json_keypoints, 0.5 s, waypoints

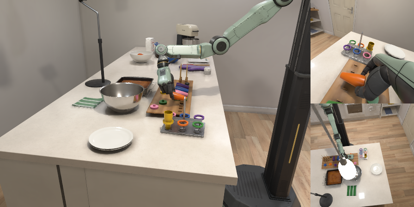R 625 231 100, -34 -13 -93, 5 99 -16, 21, tips 20 28 149, 20 83 150, 8 54 76, -14 51 67. Base. Camera 496 1556 588, 16 -91 -38, -98 -17 0
{"arm": {"points": [665.6, 247.1, 211.6, 624.4, 211.1, 102.9, 626.2, 251.3, 96.5], "thumb": [19.6, 28.5, 148.5], "index": [20.3, 82.9, 149.7], "middle": [8.3, 53.7, 76.0], "ring": [-13.5, 51.0, 67.4]}, "base": [0.0, 0.0, 0.000]}

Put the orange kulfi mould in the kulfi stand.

{"arm": {"points": [633.5, 310.1, 244.7, 618.0, 274.0, 130.5, 622.8, 298.9, 125.0], "thumb": [21.0, 40.0, 146.0], "index": [22.0, 70.5, 146.9], "middle": [8.3, 54.5, 75.7]}, "base": [0.1, 0.0, -0.001]}
